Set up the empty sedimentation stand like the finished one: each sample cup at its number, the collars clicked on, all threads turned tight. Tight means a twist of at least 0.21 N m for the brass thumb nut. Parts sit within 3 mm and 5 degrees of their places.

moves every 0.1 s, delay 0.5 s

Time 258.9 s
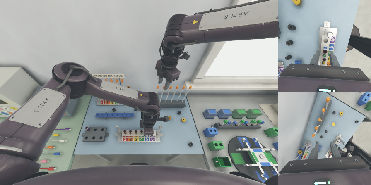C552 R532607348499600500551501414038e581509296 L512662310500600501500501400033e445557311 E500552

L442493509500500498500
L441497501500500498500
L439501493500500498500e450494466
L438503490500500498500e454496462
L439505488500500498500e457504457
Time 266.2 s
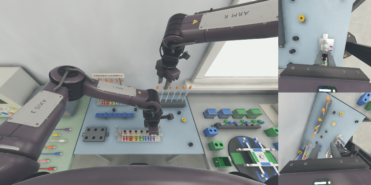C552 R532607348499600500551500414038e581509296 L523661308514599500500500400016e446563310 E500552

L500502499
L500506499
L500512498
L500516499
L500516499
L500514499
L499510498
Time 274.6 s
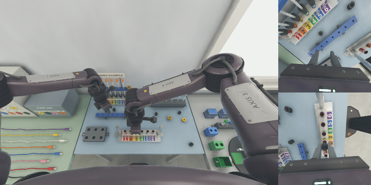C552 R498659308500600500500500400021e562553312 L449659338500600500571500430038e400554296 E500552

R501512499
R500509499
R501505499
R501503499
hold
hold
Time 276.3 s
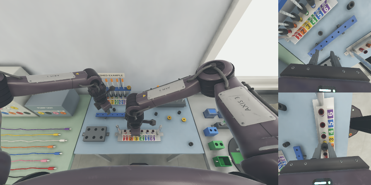C552 R497668309500600501500501400021e559559313 L449659339500600500571500430038e400554297 E500552

R501488498
R501493498
R501497499
hold
hold
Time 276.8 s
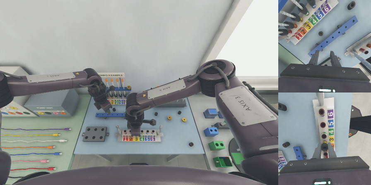C552 R498666308500600500500500400021e560558311 L449659338500600500571500430038e400554296 E500552

hold
hold
hold
hold
R502500499
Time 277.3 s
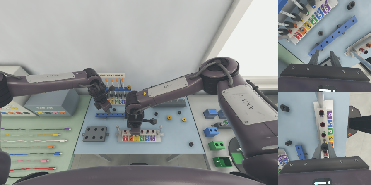C552 R498663308500600500500500400021e561556312 L449659338500600500571500430038e400554296 E500552

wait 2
R502501499
R502504499
R502507499
R502509499
R502508499
R501505499500500500514
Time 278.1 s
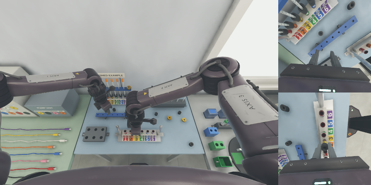C552 R498663308500600500500500400021e561556312 L449659338500600500571500430038e400554296 E500552

R501502498
hold
hold
hold
hold
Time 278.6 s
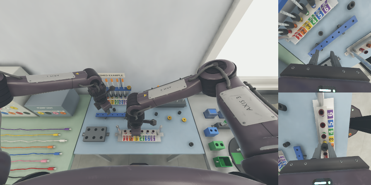C552 R498667308499600500500500400021e561558311 L450659338500600500571500430038e400554296 E500552

R501499499
R501496499
R502491500500500500503 L502499499
R504482501500501500500 L507500501
R507475502500502501500 L515501503
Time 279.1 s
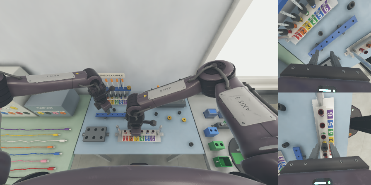C552 R498668308500600500500500400035e560559311 L449659338500600500571500430038e400554296 E500552

R517473507500505501500 L529502508
R527475512500508502500 L543504512
R538482519500510503500 L553506516
R546489523500512503500 L559508517
R550495525500513503500 L559510518
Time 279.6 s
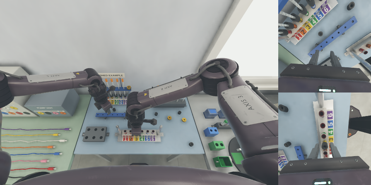C552 R499662309500600500499500400038e564554312 L451659339500600500571500430038e403555298 E500552

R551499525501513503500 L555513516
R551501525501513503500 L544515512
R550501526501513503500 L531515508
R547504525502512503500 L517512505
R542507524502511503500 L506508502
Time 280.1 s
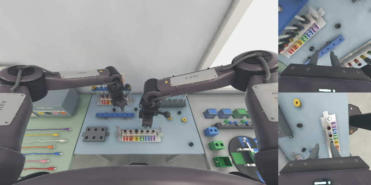C552 R517652318495600501481500402038e587548306 L477663347500600499571500430038e428561308 E500552

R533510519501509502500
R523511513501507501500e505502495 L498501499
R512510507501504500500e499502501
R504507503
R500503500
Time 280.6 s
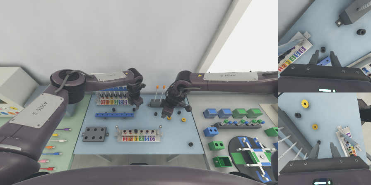C552 R541653332490599504460500408038e604548296 L495670353499600500571500430038e445566309 E500552

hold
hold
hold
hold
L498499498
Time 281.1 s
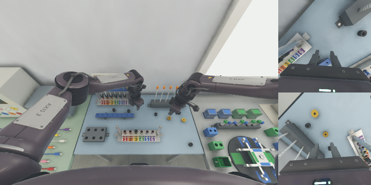C552 R553660339488599507451500413038e608550292 L495673353500600500571500430038e447568309 E500552

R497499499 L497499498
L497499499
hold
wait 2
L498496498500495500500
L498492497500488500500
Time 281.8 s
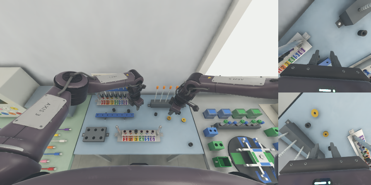C552 R553660339488599507451500413038e608551292 L495672353500600500571500430038e446567309 E500552

L497485496500477500500
L496479495500466500500
L495473495501456500500
L495470494500450500500
L495469494500448500500e489489501
L495469494500447500500e492474504
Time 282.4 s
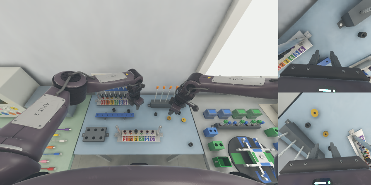C552 R553660339488599507451500413038e608551292 L494671353500600500577500436038e445567309 E500552

L494471495500447500500e494467504
L492475496500447500500e496468503
L489486497500447500500e497474502
R499499499 L488498498500448500500e496493500
L488511499499447499500e495512499
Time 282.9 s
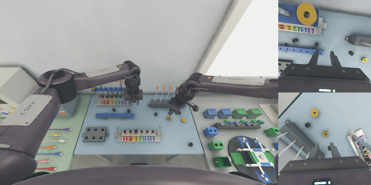C552 R553660339488599507451500413038e608551292 L493657351500600500599500514038e436564309 E500552

L489521500500447499500
L490527500500447500500
L491530500500448500500
L493530500500449500500
L493529499500452500500
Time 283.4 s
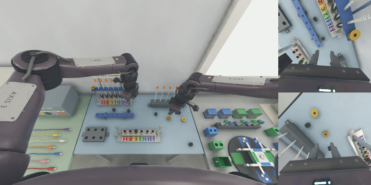C552 R553659339488599507451500413038e608550292 L488646350499600501542500591038e431550310 E500552

L494525499500461500500
L495521499501471500500e505515497
L497515499501483500500e506508499
L498509499500493500500
L500503499500498500500
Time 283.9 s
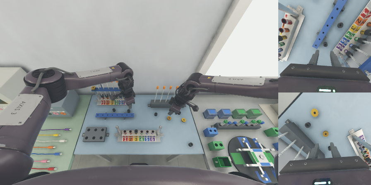C552 R553660339488599507451500413038e608551292 L483663350500600500439500579038e430568307 E500552

L500500498
hold
hold
L500504499
L500510499
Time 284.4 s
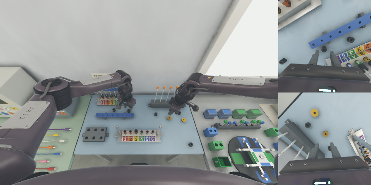C552 R553660339488599507451500413038e608551292 L482672351500600500414500550038e431572306 E500552

L500517498
L500520498
L499516498
L499508499501500499475
L499503498
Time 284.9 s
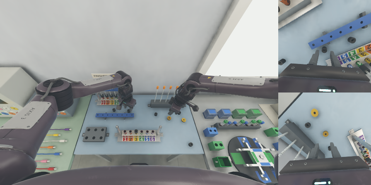C552 R553660339488599507451500413038e608551292 L482675350499600500413500550038e432574306 E500552

hold
L499499499
hold
hold
R498499499
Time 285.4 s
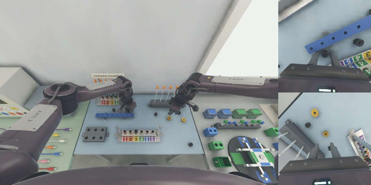C552 R553660339488599507451500413038e608551292 L482682350500600500414500550038e434577305 E500552

R492501500 L499495499
R484504501 L499488498
R470509503 L498477496500504500500
R460515506500501500500 L498468491499509500500
R460519507 L499463481499517500500
R467520506 L502462469500526500500e480477502
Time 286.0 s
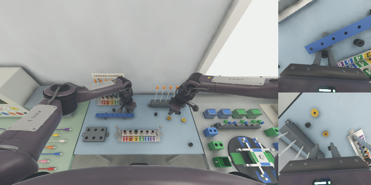C552 R552660339488599507451500413038e608551292 L482682350500600500414500550021e434577305 E500552

R480515504 L506467456500533500500
R492509501 L510474447500537501500
L512483442500537501500e497481503
R501500499 L511492442499535500500e499483503
L507500451499529500500e500495501
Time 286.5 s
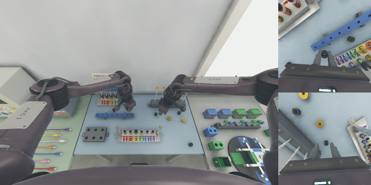C552 R535668342488599506450500413038e593558302 L483667344500600500425500566021e424568306 E500552

L503506464499522500500e504501501
R499500499 L501507478499513500500e503505500
L500505490500506500500e501503500
L500503496e501502500
hold
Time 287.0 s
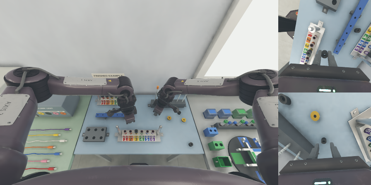C552 R532672343488599507450500414038e590560304 L487657319500600501477499597021e420560307 E500552

hold
hold
hold
hold
hold
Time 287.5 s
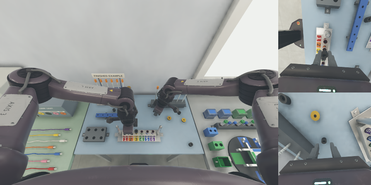C552 R532672343488599507450500413038e591560304 L488660308500600500500500600021e421562306 E500552

L500500499
hold
hold
R500499499
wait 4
L500502499
L500506499
L499510499
L499513499
L499512499
L500509499
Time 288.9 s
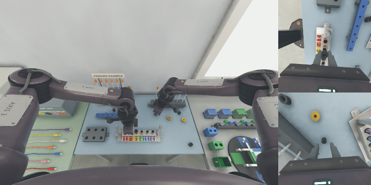C552 R532672343488599507450500413038e591560304 L489660308500600500500500600021e421562306 E500552

L500506499
L499503498
L499501498
hold
hold
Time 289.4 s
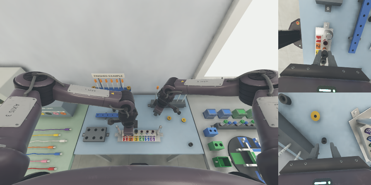C552 R532672343488599507450500413038e591560304 L488666309500600500499500600021e422565306 E500552

hold
L500503499
L500507499
L499510499
L499513499
L499513499
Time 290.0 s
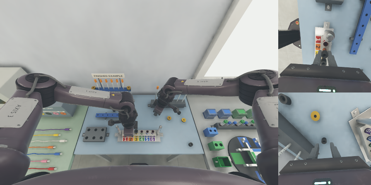C552 R532672343488599507450500413038e591560304 L488668308500600500500500600021e422566306 E500552

L499511499
L499504499
L499497499
L499491499
L500486498
